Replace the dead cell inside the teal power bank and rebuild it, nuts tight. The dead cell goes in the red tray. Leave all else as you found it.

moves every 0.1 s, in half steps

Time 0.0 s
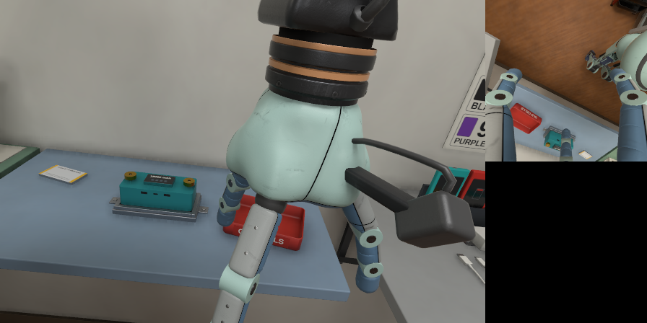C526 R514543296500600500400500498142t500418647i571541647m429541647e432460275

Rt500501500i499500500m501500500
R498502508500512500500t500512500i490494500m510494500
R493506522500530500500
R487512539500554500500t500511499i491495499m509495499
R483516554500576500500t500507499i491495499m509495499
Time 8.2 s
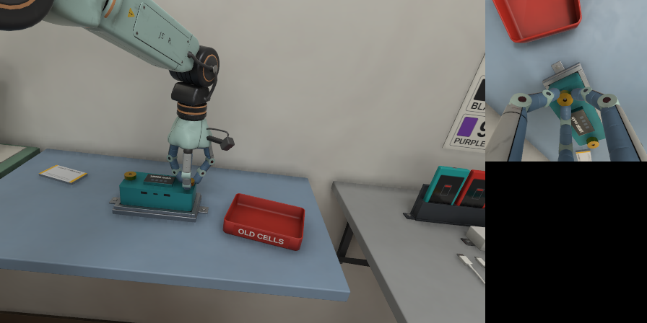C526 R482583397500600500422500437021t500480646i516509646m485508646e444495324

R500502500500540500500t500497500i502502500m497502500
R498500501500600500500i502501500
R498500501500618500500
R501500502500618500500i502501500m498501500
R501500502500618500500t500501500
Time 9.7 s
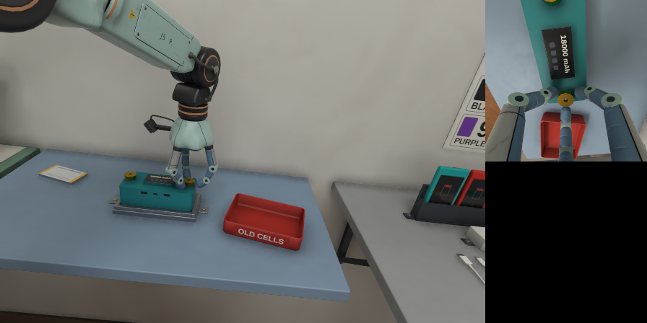C526 R482583398500600500569500573032t500476646i521512647m479512647e444495324

R500500500498620501500
R500500500500618500500
R501500497500618500500
R501500497500620500500
R499500498500620500500
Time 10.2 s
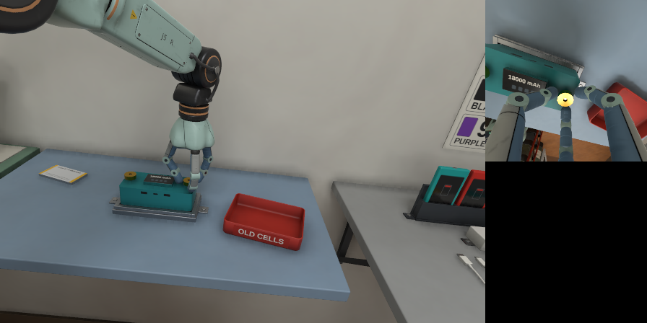C526 R483583397500600500595500470032t500476646i521512647m479512647e444495324

R497500499500620500500
R497500499500620500500
R499500498500618500500t500501500i499499500m502499500
R500500500500618500500t500505500i495497500m505497500
R498500501498618501500
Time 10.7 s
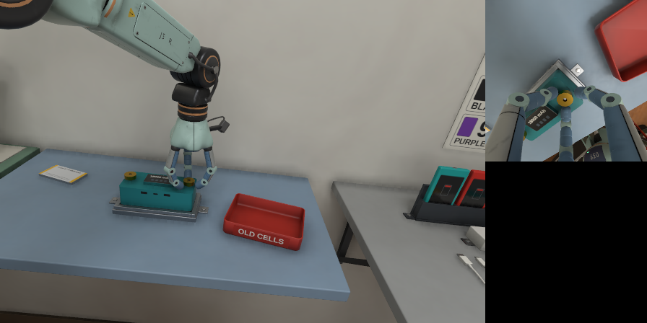C526 R482583397500600500526501403031t500477646i520512647m480512647e444494323

R498500501498590501500t500505500i495497500m505497500
R500500500500540500500t500501499i498499499m503499499
Rt500505497i493496496m507496496
R499500498500500500500t500509495i489493493m511493493
Rt500510495i488493493m512493493
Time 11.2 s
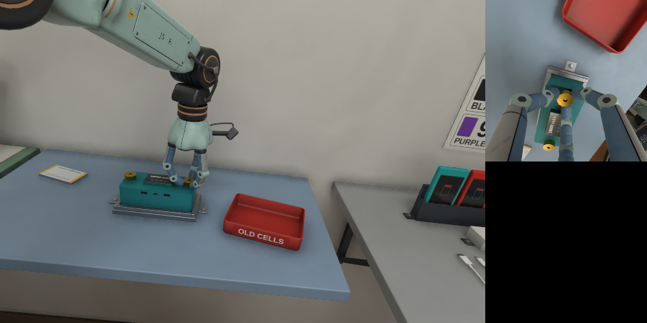C526 R482584397500600500475500403020t500481646i515509646m485509646e444494323

R500498500499470498500t500510496
R500498500499422498500
R500498500500390500500m511493494
R502498499500382500500t500510495i489492493m512492493
R502498499500382500500
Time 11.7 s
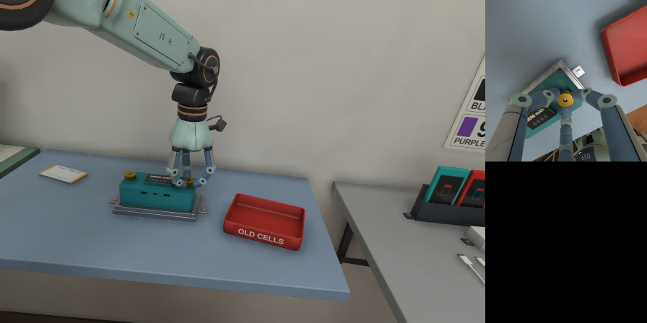C526 R482584397500600500545500411019t500481646i514509645m485508646e444494324

R501498502500382500500i489492494
R501498502500382500500
R501498502500380500500
R500498500501380502500
R500498500501382502500
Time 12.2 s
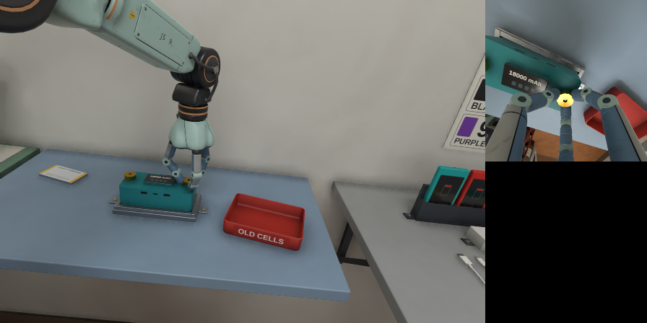C526 R482584397500600500600500491019t500481645i514509645m485508646e444495324

R498498501500382500500
R498498501502380499500i490491494
R498498501500380500500
R498498501500380500500
R498498501500382500500
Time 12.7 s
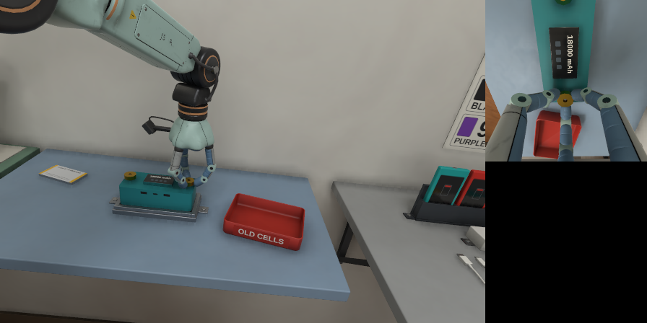C526 R482583398500600500542500591019t500481645i514509645m485508646e444495324

R498498501500382500500
R497498499500382500500
R497498499500382500500
R499498498500380500500
R499498498500380500500
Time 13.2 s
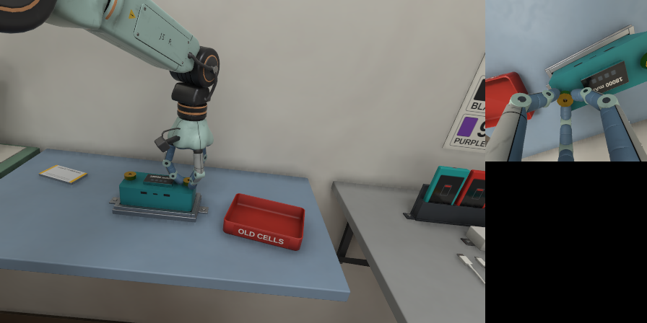C526 R482583398500600500437500578019t500481645i514509645m485508646e444495324

R499498498500380500500
R499498498500382500500
R499498498500382500500
R499498498500380500500t500510496i491491494m511492494
R501498497502380499500t500505498i495495497m505496497
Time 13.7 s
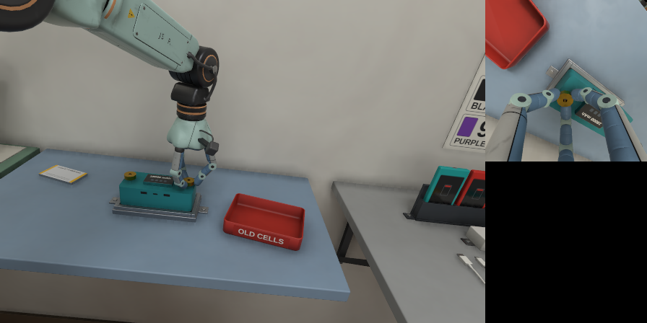C526 R482583397500600499402500478019t500481646i515509645m485508646e444495324

R502498499502382499500t500499500i500501500m500501500
R502498499500442500500t500498500i502501500m498501500
R500500500500538500500t500497500i503501500m498502500
R498500501500600500500
R498500501500616500500t500499500
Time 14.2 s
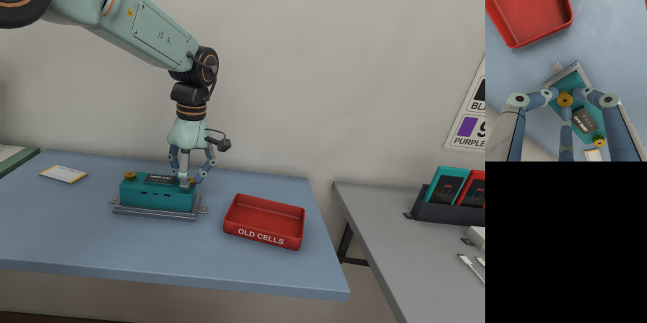C526 R482583397500600500406500466026t500477646i517510646m483510646e443494323

R501500502498618501500
R501500502498618501500t500501500i501501500m498501500
R501500502500620500500t500500501i502501500m497501500
R501500502500620500500i502501501
R500500500500618500500i502501501m498501501
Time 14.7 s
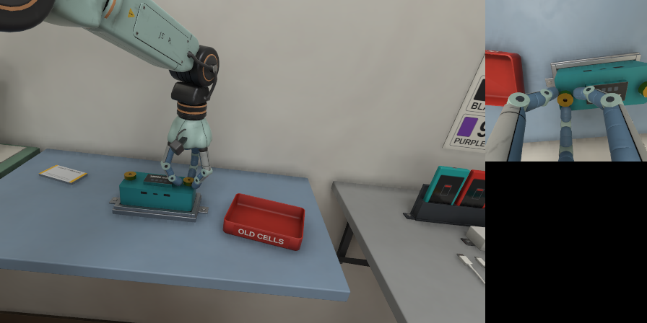C526 R482583398500600500428500569029t500477647i519511646m480511646e444495324

R501500502500620500500t500499500
R501500502500620500500
R502500499500620500500
R502500499500620500500
R502500499500618500500
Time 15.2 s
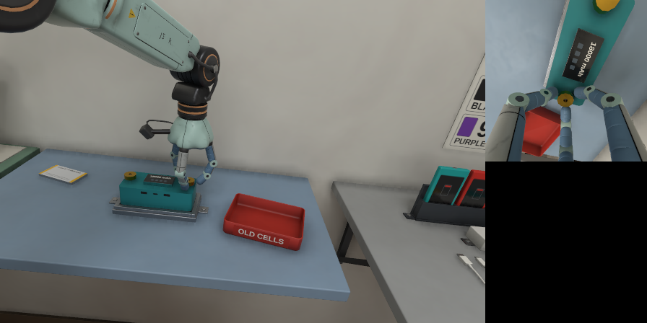C526 R482583398500600500531500595031t500476647i520512647m479512647e444495324

R502500499500618500500
R502500499500618500500
R502500499500620500500
R499500498500620500500
R499500498500618500500
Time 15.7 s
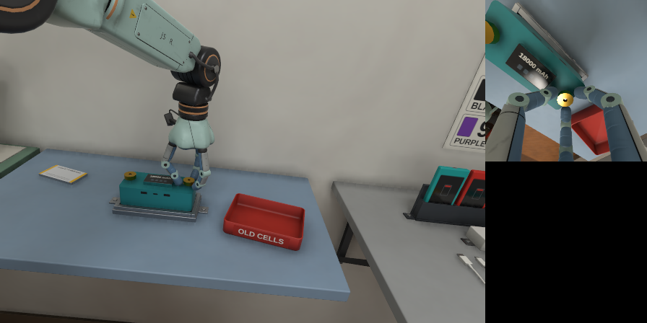C526 R483583397500600500597500524031t500476647i520512647m479512647e444495324

R499500498500618500500
R499500498500620500500
R499500498500618500500
R500500500500618500500
R500500500500620500500t500501500i499499500m502499500
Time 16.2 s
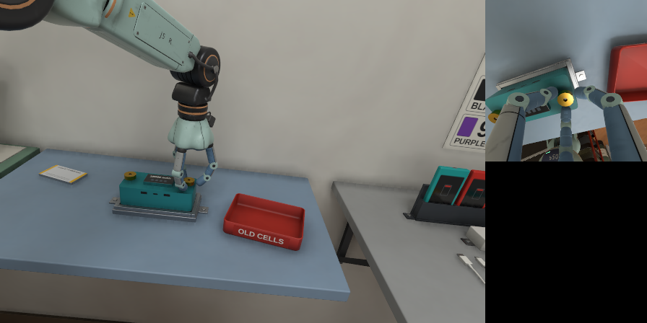C526 R482583397500600500556500417031t500476647i520512647m479512647e444494324

R497500499500620500500t500505500i496498500m505498500
R497500499500618500500m505497500
R498500501500588500500t500505500i496498500m505497500
R500500500500540500500t500502499i499499499m502499499
R500500500500510500500t500505498i494497497m506497497
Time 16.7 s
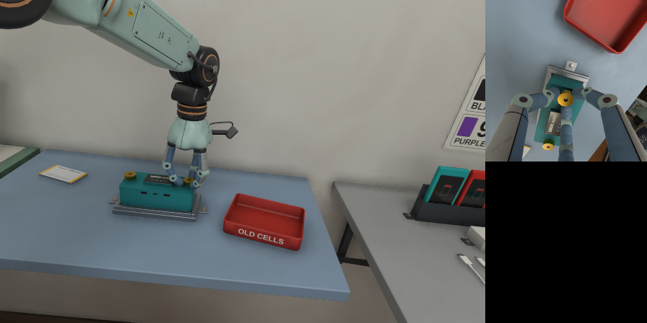C526 R482583397500600500475500403022t500480647i517510647m484510647e444494323

Rt500509495i489494494m511493493
Rt500512494i486492492m513491492
R502500499500468500500
R502498499500420500500i488493493
R502498499500392500500t500509496i491493495m511493494
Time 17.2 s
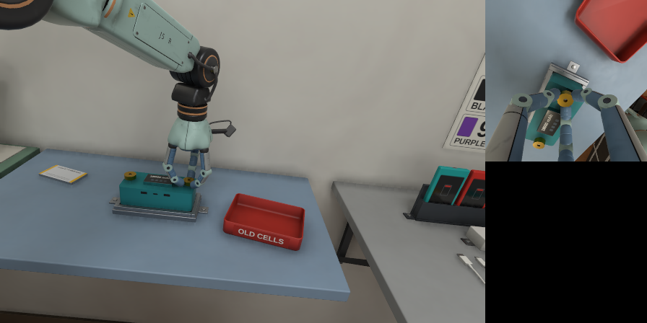C526 R482583397500600500502500400019t500481646i514510645m485508646e444494323

R502498499500382500500t500508496i493493496m510495495
R502498499500380500500t500510496i491492495m511494494
R501498502502382499500t500511495i490491494m513493493
R501498502502380499500
R501498502500380500500
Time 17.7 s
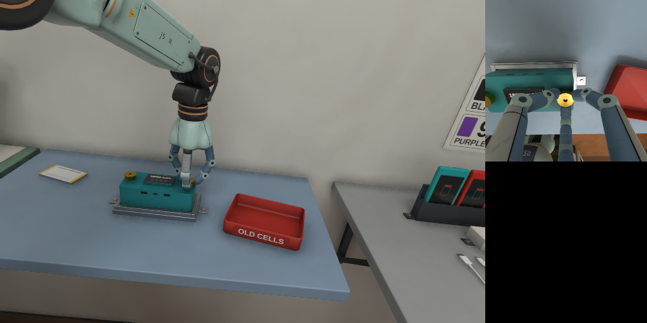C526 R482583397500600500590500457019t500481646i514509645m485508646e444494323

R500498500500380500500
R500498500500382500500
R498498501500380500500
R499498503500380500500
R498498501500380500500
